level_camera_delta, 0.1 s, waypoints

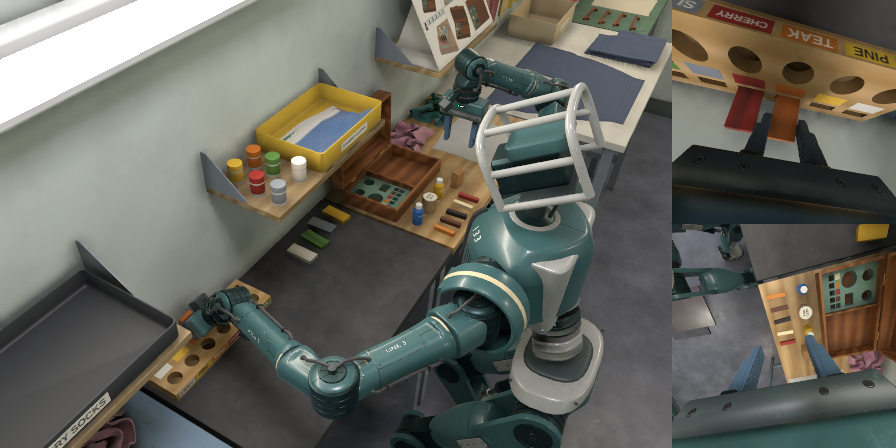R 325 876 1383, 0 100 1, -85 0 53, 58. L -327 1084 935, -60 71 37, -53 0 -85, 35. Base. Camera 1958, 0 65 76, 100 0 0

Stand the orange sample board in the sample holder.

R500500500 L500502500501499501489 B500500500
